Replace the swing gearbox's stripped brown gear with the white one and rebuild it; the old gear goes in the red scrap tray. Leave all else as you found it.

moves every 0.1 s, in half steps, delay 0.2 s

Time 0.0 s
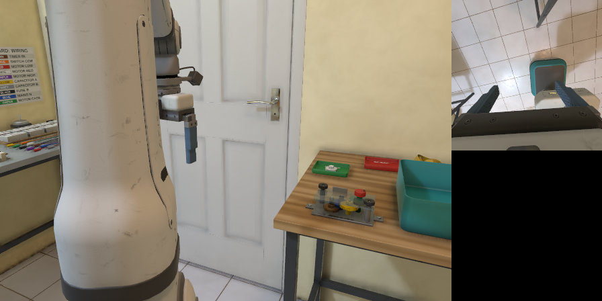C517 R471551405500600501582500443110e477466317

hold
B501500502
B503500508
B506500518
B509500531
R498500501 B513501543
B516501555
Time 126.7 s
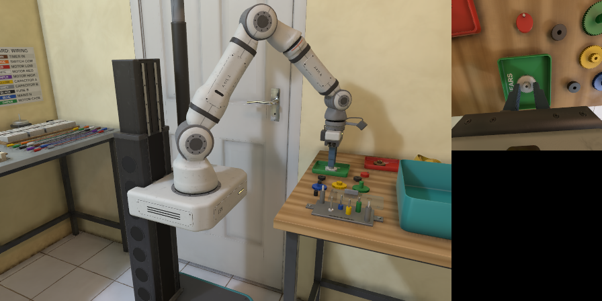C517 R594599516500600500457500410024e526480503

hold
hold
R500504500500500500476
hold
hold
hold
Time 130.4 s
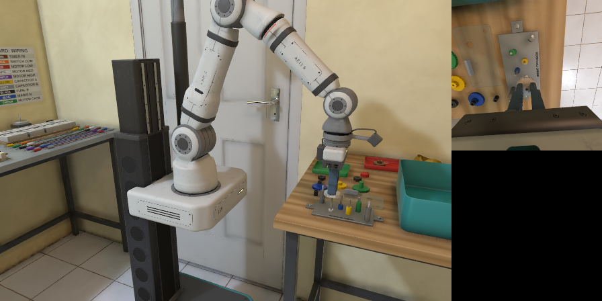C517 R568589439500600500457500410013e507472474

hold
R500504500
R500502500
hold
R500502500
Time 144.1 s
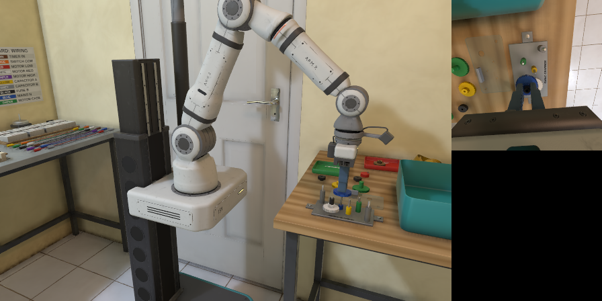C517 R575588441499600500457500410013e511474474

R500510500
R500508500
hold
hold
hold
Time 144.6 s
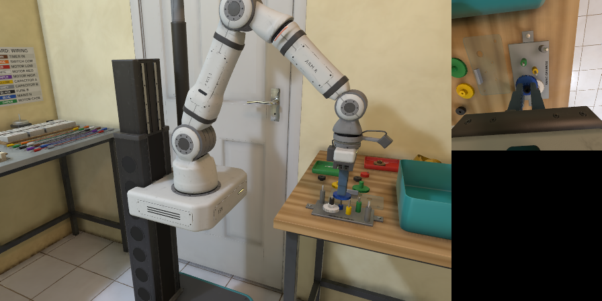C517 R576590442500600500457500410013e512474474

R500514500
R500528500
R500530500
R500522500
R500514500
hold
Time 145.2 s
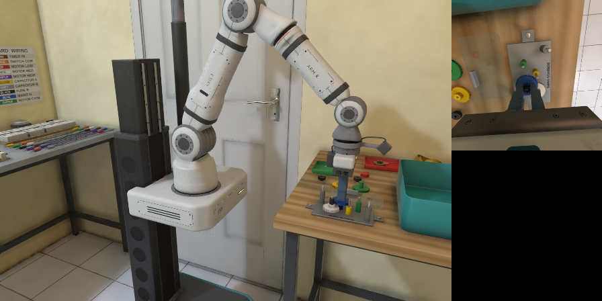C517 R576595442500600500457500410013e515476472

hold
R500502500500500500511
hold
hold
hold
hold
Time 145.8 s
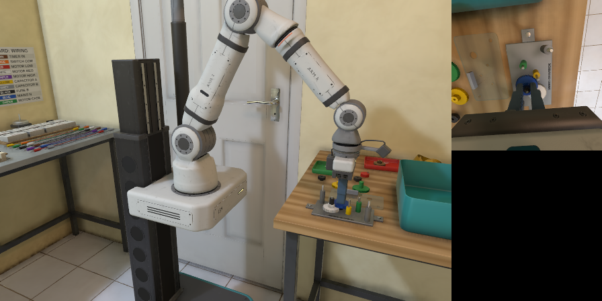C517 R576597442500600500457500410021e515476472

hold
R500486500
R500464500
R503450510
R508446525
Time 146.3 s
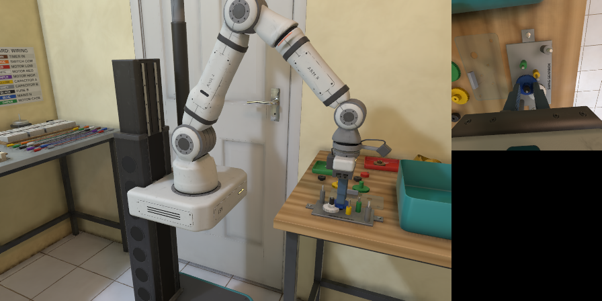C517 R576593442500600500457500410024e513475473

R517458549
R526480578
R532496599
R533500605
R533504605
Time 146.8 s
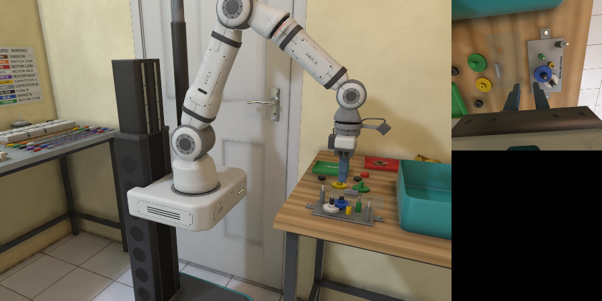C517 R581585457500600500456500410024e510473481

R533514603
R528528586
R519540557
R509536529
R503518512
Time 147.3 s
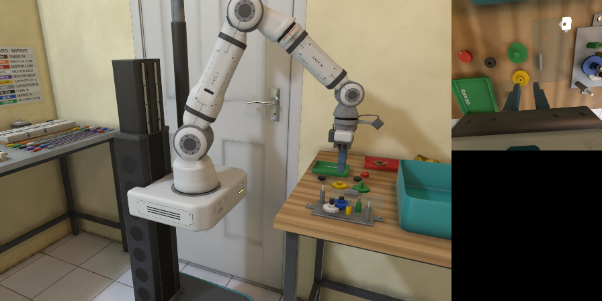C517 R589590480500600500456500410024e517475488

hold
hold
R499500498
hold
R500504500
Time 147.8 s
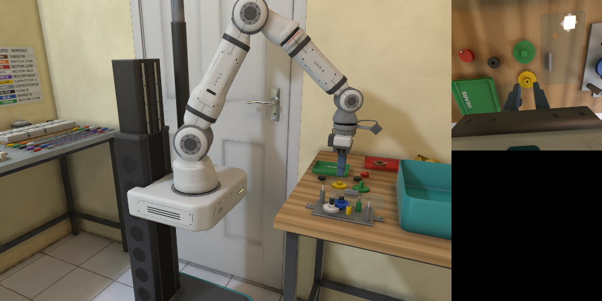C517 R589593482500600500457500410024e518476488

R500518500
R500534500
R499540498
R498534499
R498518501
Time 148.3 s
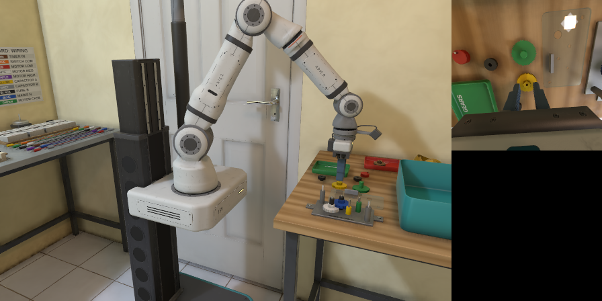C517 R589599482500600500457500410024e522478488

hold
R500500500
hold
R500500500500502500476
hold
hold
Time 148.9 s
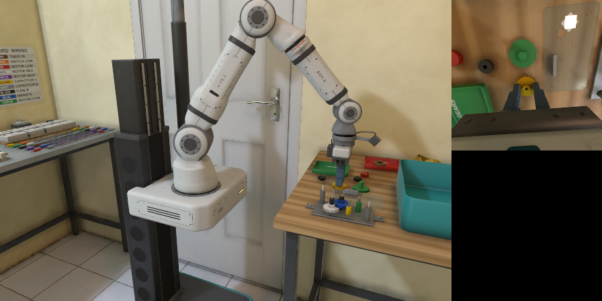C517 R589601481500600500456500410024e523478488

hold
hold
hold
R500496500
R499478498
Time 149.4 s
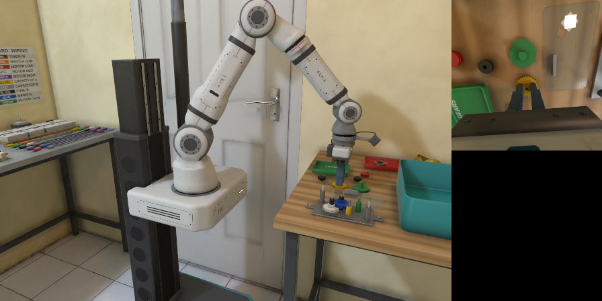C517 R589601482500600500456500410013e523478488

R498454494
R495432481
R492424463
R488436437
R483458418
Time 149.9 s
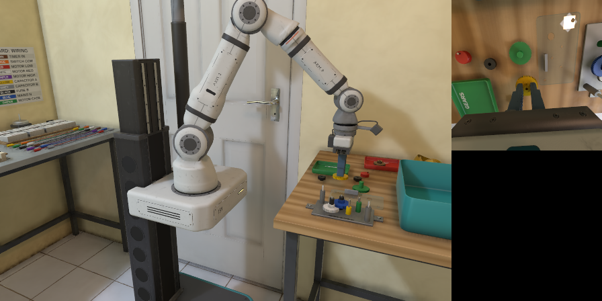C517 R588588477500600500456500410013e515474487

R480480406
R479492402
R476500401
R476502401
R479502404
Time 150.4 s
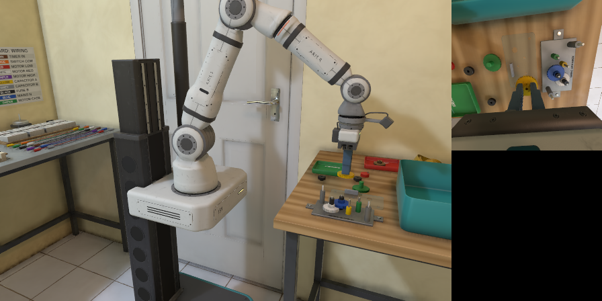C517 R583583453500600501456501410013e511473479

R482506414
R487520441
R492532469
R497524488
R499508496
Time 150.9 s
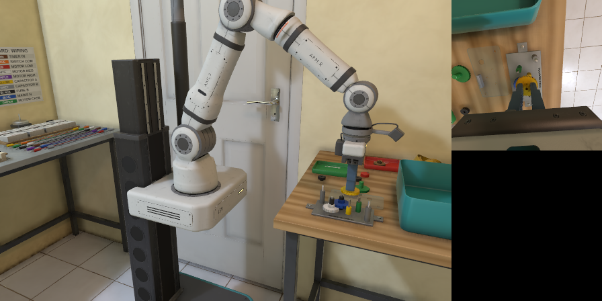C517 R578587435500600500456500410013e513475471

hold
hold
R501508502
R501514502500498500500
R501520502
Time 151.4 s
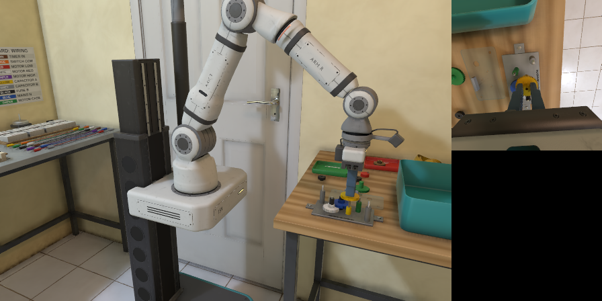C517 R578588434500600500456500410013e513476471

R500522500
R498524501
R498522501
hold
R498504501
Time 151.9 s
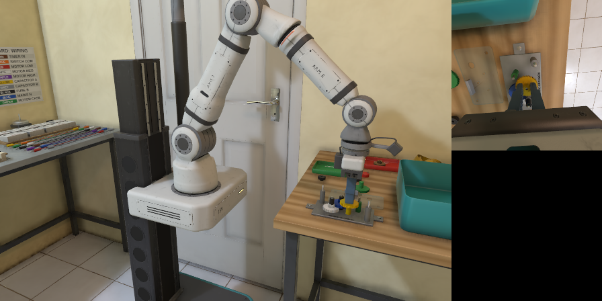C517 R578594435500600500457500410013e516477469

hold
hold
R498500501501500502510
R498500501501500502508
hold
hold
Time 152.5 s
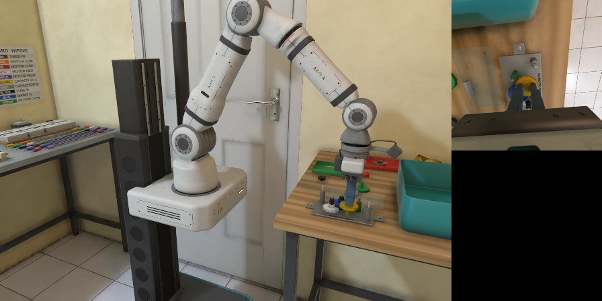C517 R578595435499600500457500410020e516478469

R502486499
R502464501
R510452516
R523458540
R539474564
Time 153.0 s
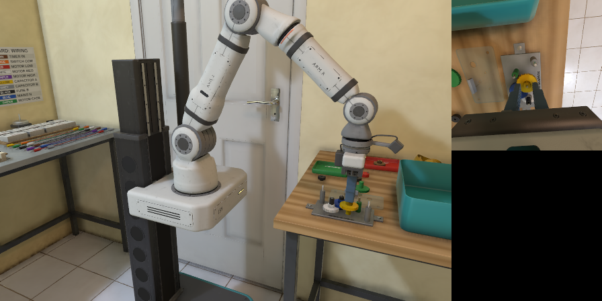C517 R579589436499600500457500410021e514476471

R551490584
R557498593
R560500596
R558504596
R558510595
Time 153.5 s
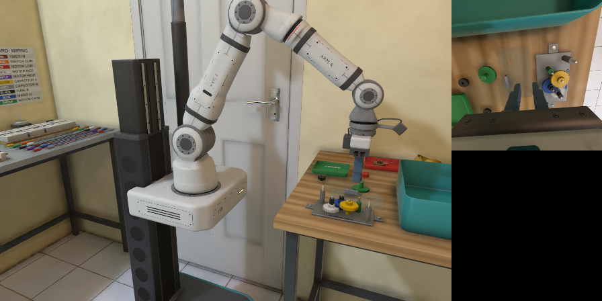C517 R592585457499600500456499410021e519477479

R548522581
R533536555
R518532528
R507518511
hold
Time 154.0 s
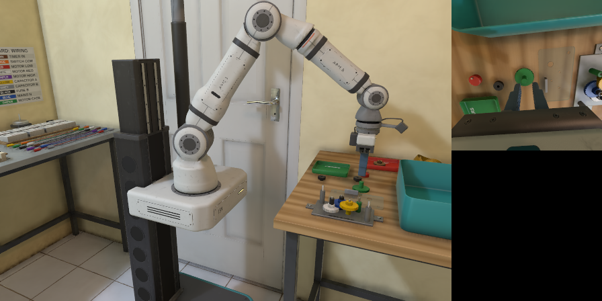C517 R603591475499600500456499410021e528481485

hold
hold
R499516498
R498534499
R498540499
R500532500
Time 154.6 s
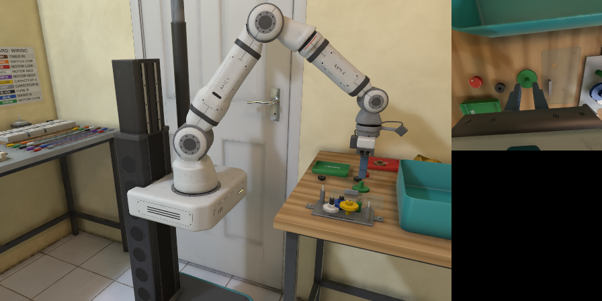C517 R603594475499600500456500410021e530483485

R500518500
R500508500
hold
hold
R500498500500500500478
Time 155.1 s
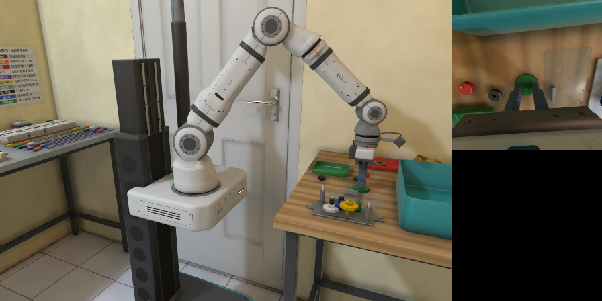C517 R603600475499600500457500410021e532484484

hold
hold
R500500500
hold
hold
R500488500
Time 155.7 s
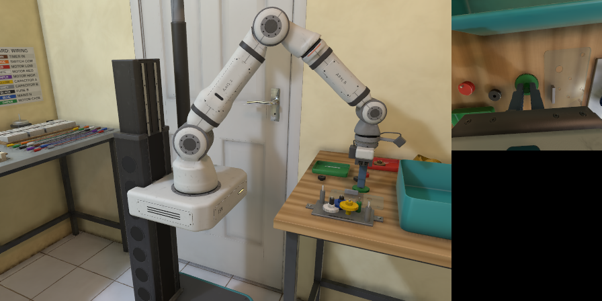C517 R603600475499600500457500410012e532484484

R499464498499500498500
R495438487
R485422467
R475430444
R465452422
R458476410
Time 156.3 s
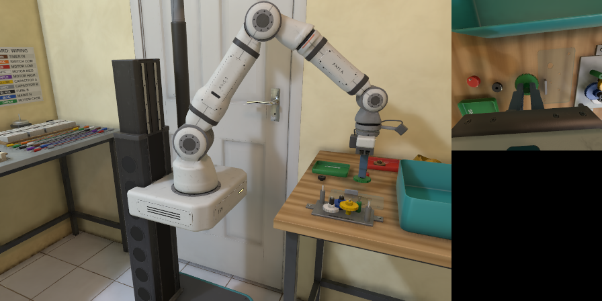C517 R601587470501600500457500410012e523479483

R456490404
R455498406
R457502408
R466512424
R477528452
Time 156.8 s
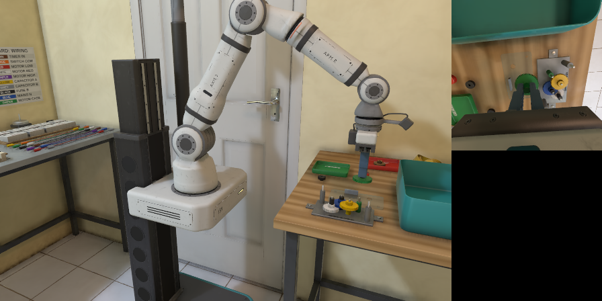C517 R590582446500600500457501410012e516476474

R490532478
R496518493
hold
hold
hold
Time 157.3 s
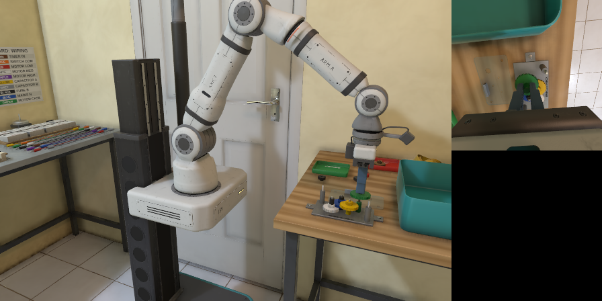C517 R586587437500600500457500410012e517477471

R501508502
R501516502
R501522502
R500522500
R498514501
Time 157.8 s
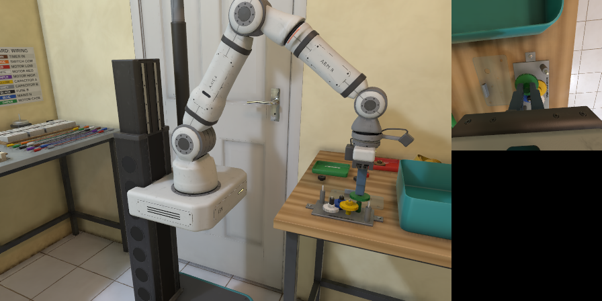C517 R586589437500600500457500410012e519478471

hold
hold
R500502500502500499510
R500502500502500499508
hold
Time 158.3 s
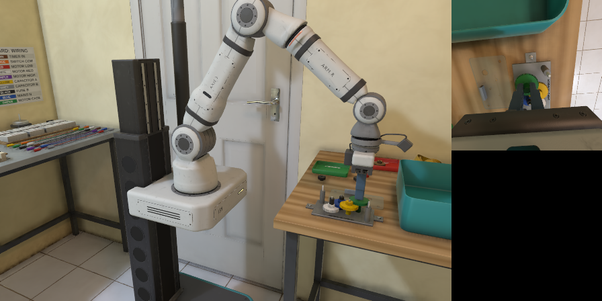C517 R586592437500600500457500410012e519479470

hold
hold
hold
R500488500
R500468500
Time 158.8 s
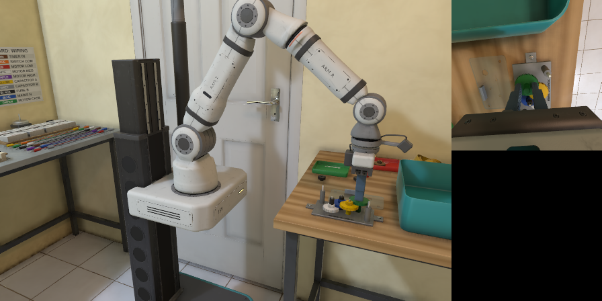C517 R586592437501600501457501410020e519479470

R501460512
R506472531
R513486557
R519496582
R523504595
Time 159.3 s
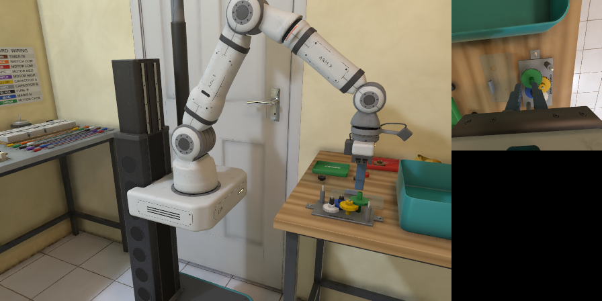C517 R587585444500600501456501410020e516476474

R521516598
R516530578501500502500
R511542549
R506536523
R500518508
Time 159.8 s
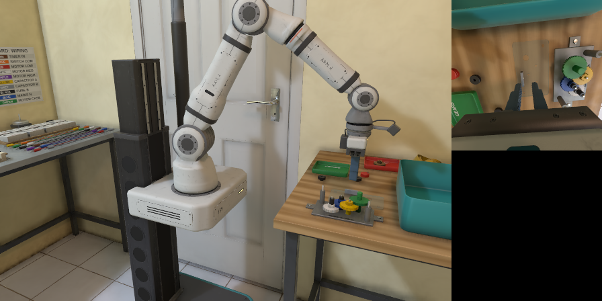C517 R592591465500600500457500410020e521477481

hold
hold
hold
R501520498500502500496
R501538498
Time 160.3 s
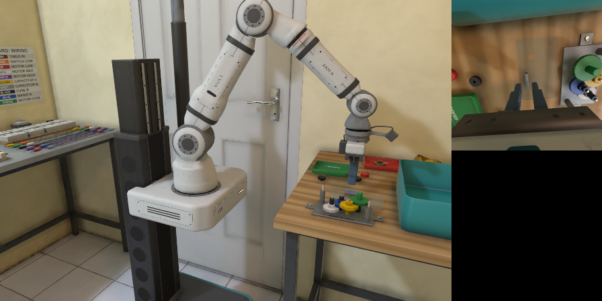C517 R592593466500600501457500410020e522478482

R501542498
R500532500
R498518501
hold
hold
